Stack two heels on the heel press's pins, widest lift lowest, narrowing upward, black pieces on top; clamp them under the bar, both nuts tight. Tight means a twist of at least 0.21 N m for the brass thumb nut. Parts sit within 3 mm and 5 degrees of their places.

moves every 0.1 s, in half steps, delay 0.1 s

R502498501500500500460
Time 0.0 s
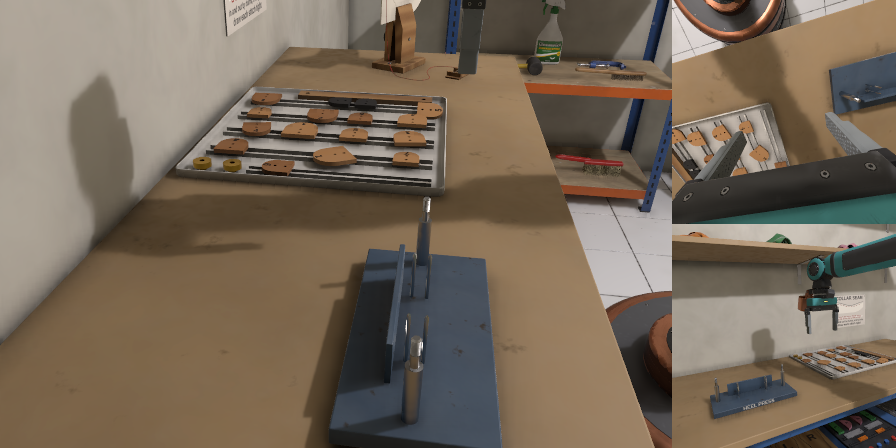C529 R540549444500600500482500402110

R497502507500502500500
R488508517500506500500
R472520534500522500500
R458532551500544500500
R448540563500568500500
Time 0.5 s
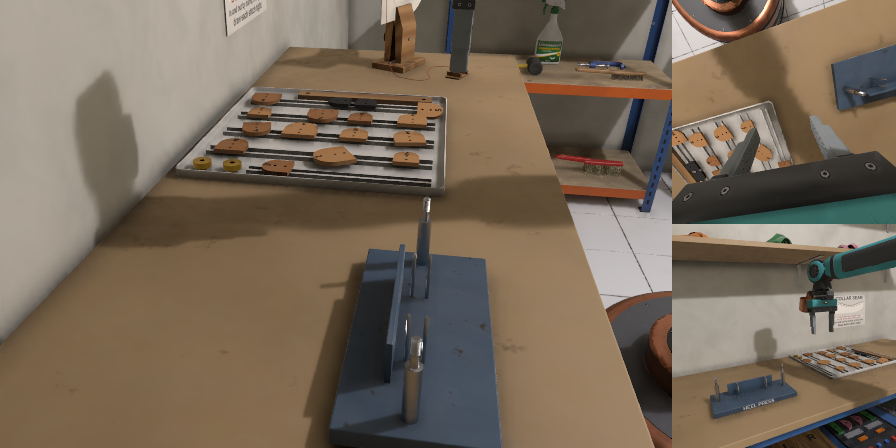C529 R536552448500600500472500404070

R447542566500582500500
R448540563502588501500
R453536558502590501500
R456534555502592501500
R457530553502592501500
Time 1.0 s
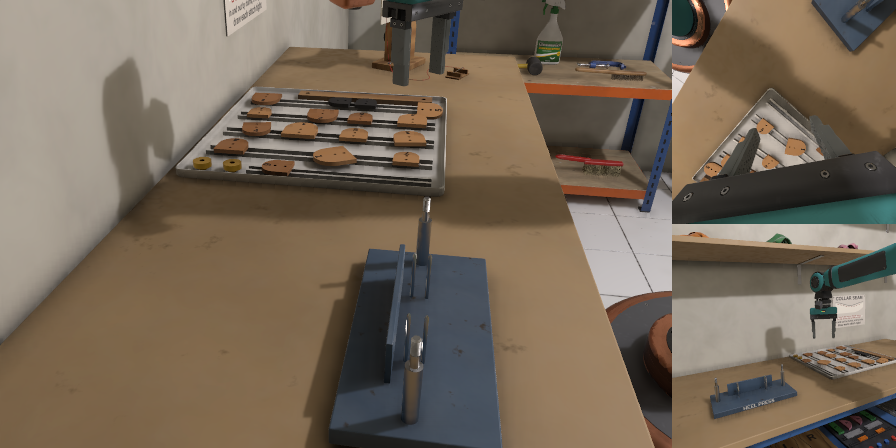C529 R525561461500600500422500437070

R458530551500592500500
R459530550500590500500
R461530548500590500500
R461530548502590501500
R461528548502592501500
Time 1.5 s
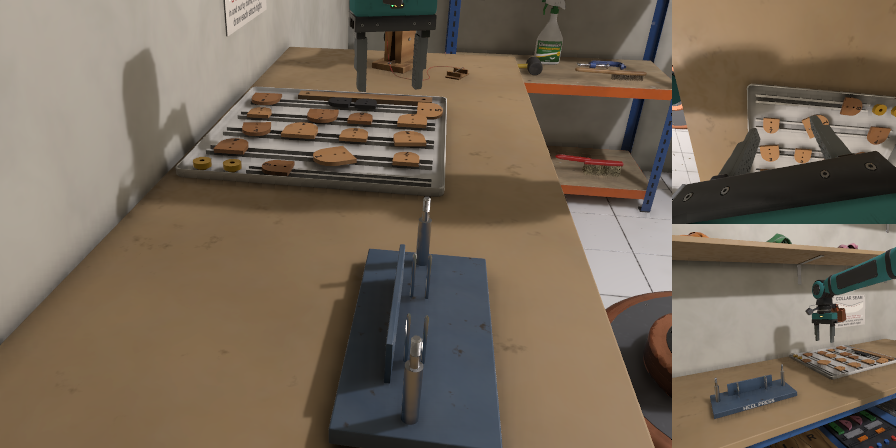C529 R517567471500600499400500497070

R459530550502592501500
R459532550500592500500
R458536551500592500500
R459544550500590500500
R461554548500590500500
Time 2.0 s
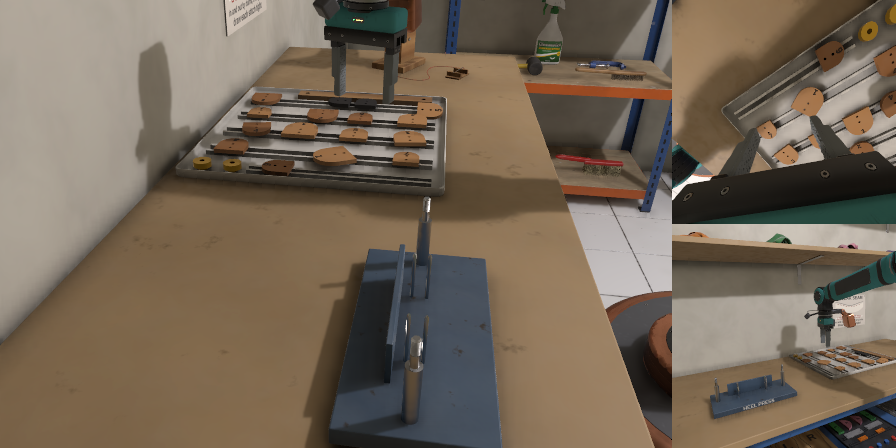C529 R508574481500600500419500559070

R463568545500588500500
R470582539500584500500
R476582529502566501500
R487570519502540501500
R495546507
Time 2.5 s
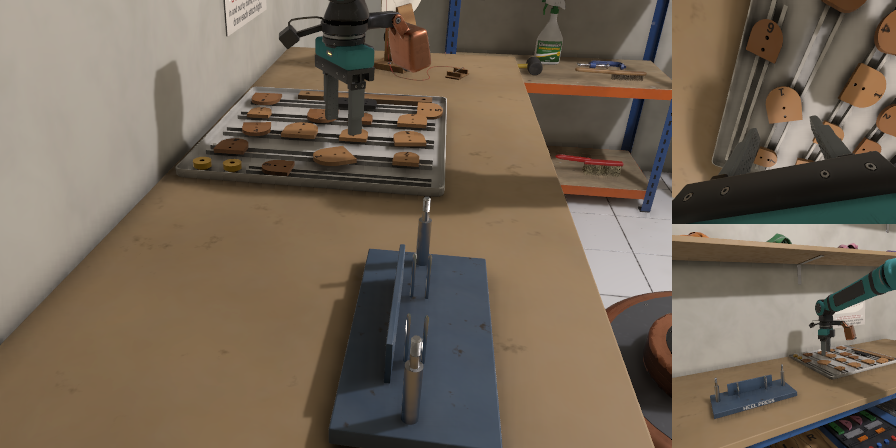C529 R502590488500600500460500592070

R499522502500504500500
hold
hold
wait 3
R504496500
hold
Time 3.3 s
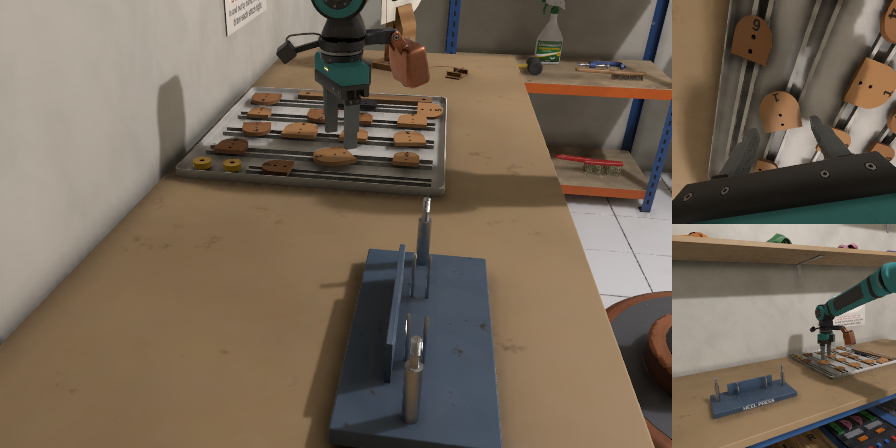C529 R501593488500600500462500592070

hold
hold
R501498498
R500510496500502500500
R501522494500506500500
R501532494
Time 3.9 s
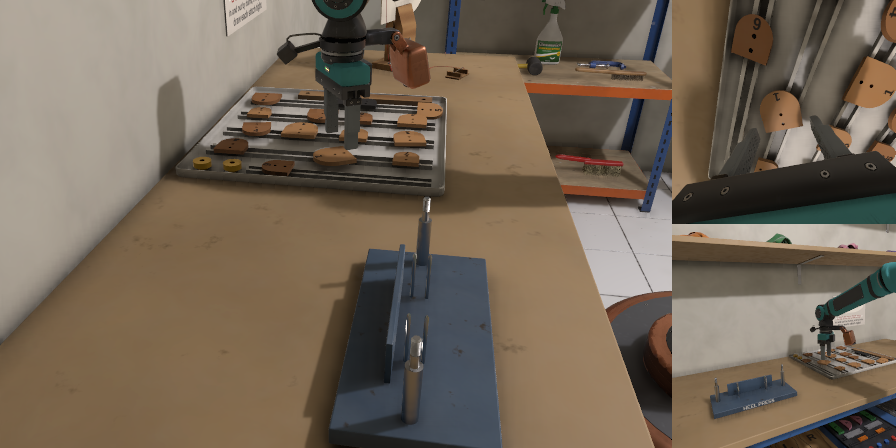C529 R501594488500600500463500593070

R502534496
R501526498
R503518499
hold
R502502501
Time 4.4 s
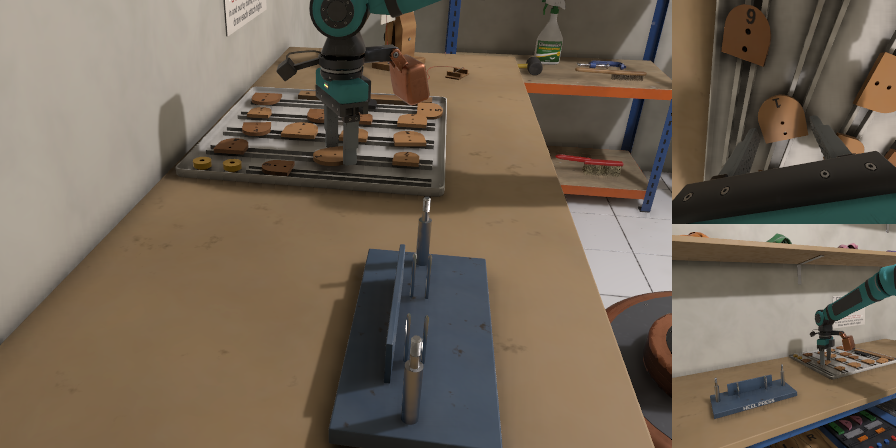C529 R501600487500600500464500593070

hold
hold
hold
R503498499500500500484
hold
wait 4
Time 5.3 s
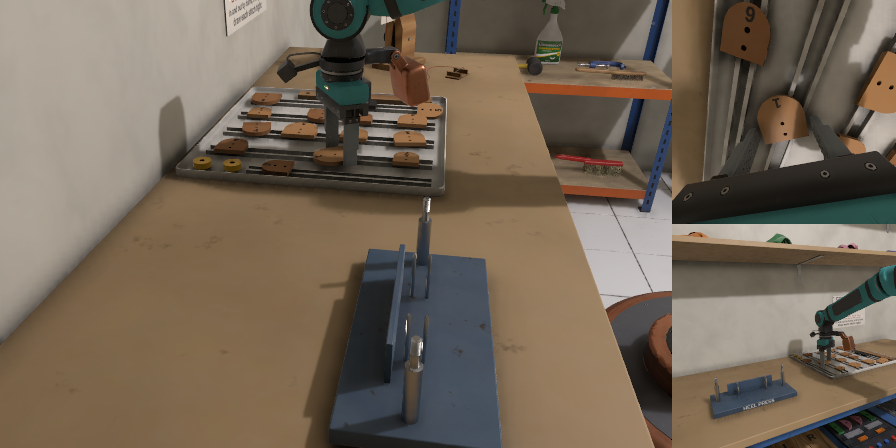C529 R501600488500600500464500593059

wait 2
R500494500500500500492
R500480500
R502460496500498500500
R505426485500486500500
R507400464499472502500
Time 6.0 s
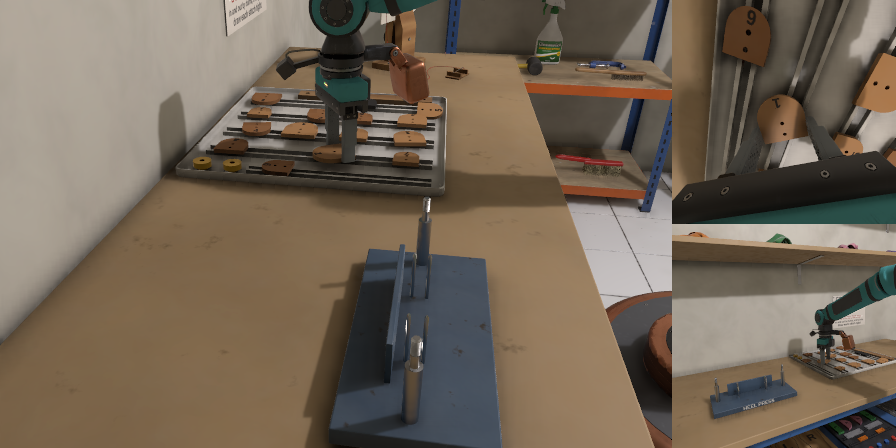C529 R501597487500600500464500593059

R511386426499450502500
R516390389500434500500
R519410358500418500500
R521432343500410500500
R522452341500404500500
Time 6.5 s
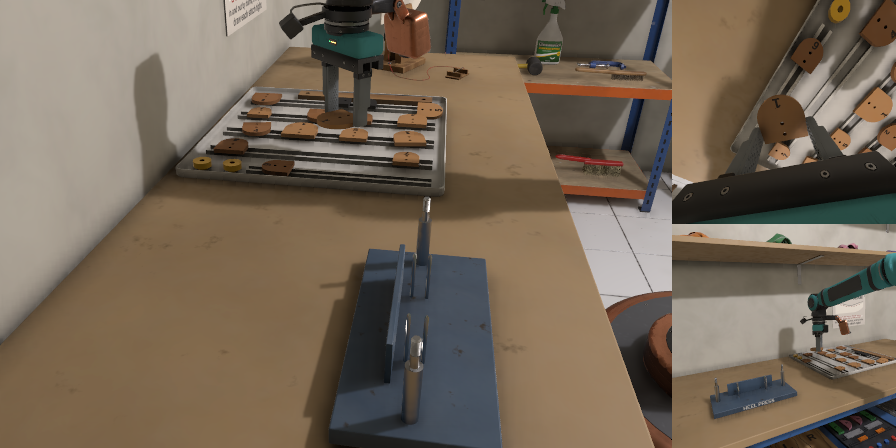C529 R504577469500600501430500571059

R522466346498402499500
R522478350498402499500
R521484354497402501500
R520490356497402501500
R519494358497402501500
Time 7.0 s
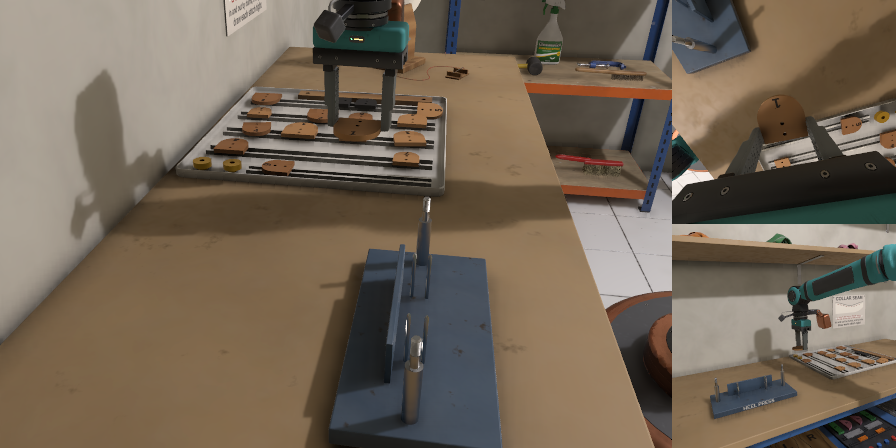C529 R508571438500600501401500510059

R521496358498404499500
R519498358498404499500
R521498354497404501500
R520498349497402501500
R522498341497402501500
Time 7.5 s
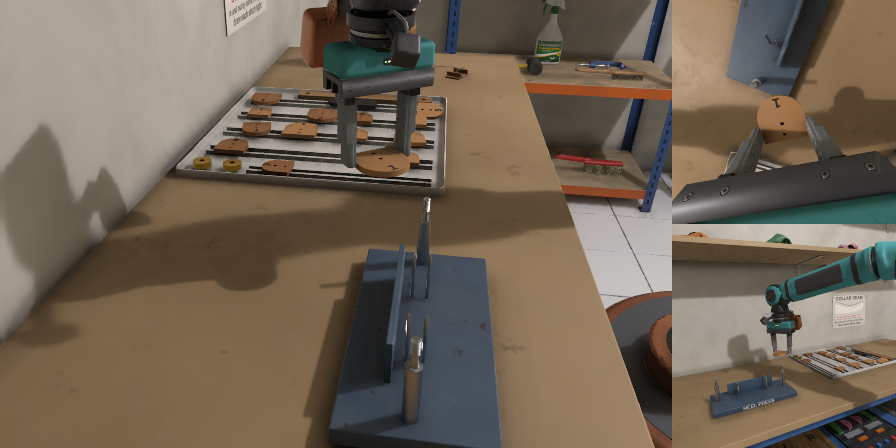C529 R511570409500600501417500445059

R522498335498404499500
R523500329498408499500
R524506327498416499500
R520526345497432501500
R517548372497452501500
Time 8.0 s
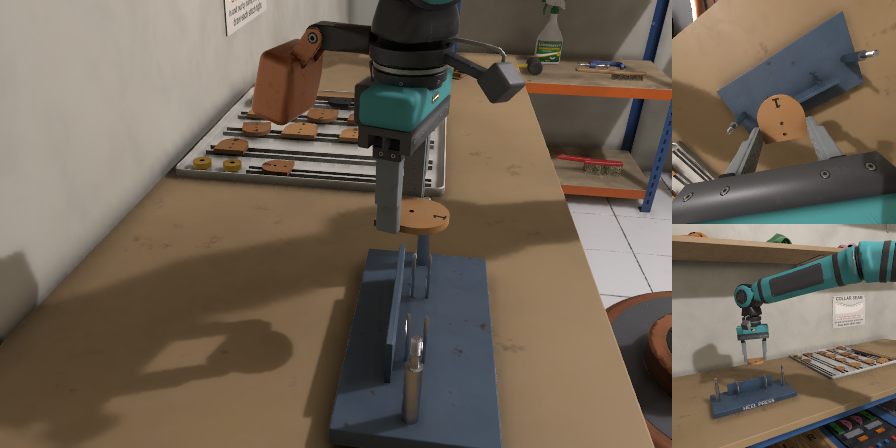C529 R516571375500600501468501405059

R512560418497472501500
R509558456
R505540485
hold
hold
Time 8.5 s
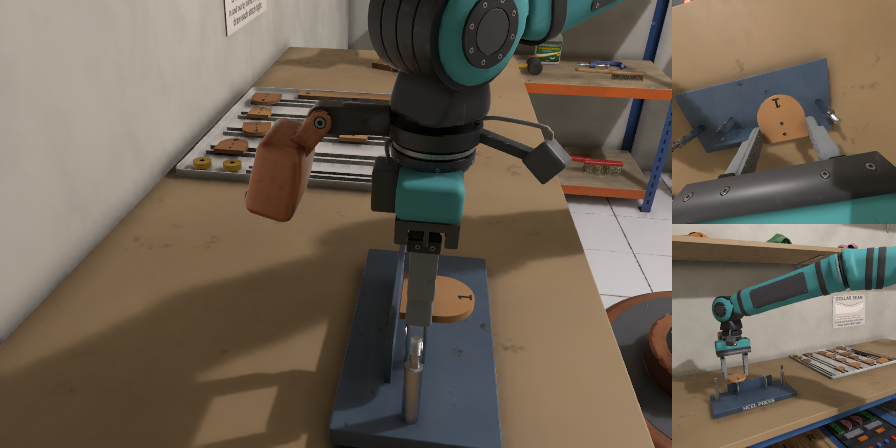C529 R518581360500600500484500401059

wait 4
R501496503
hold
hold
R501498503
R500502504
R499506506
R499508506500498500500
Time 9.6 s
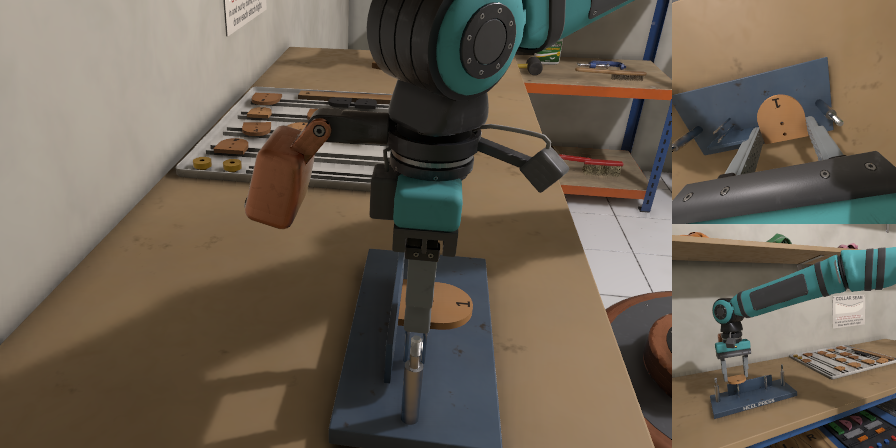C529 R517582361500600500484500401059

R499508506
R500508504
R501510503500500500500
R502512501
R502512501
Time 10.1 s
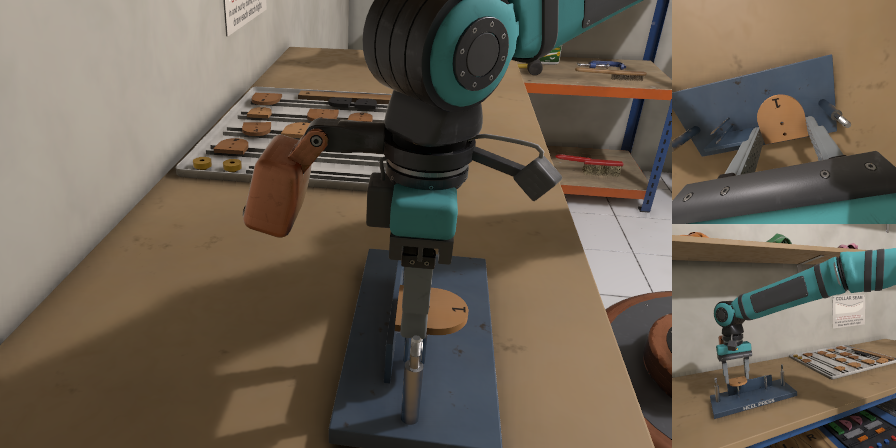C529 R517584362500600500485500401059

R504512502
R504512502
R502512501
R502512501
R502512501
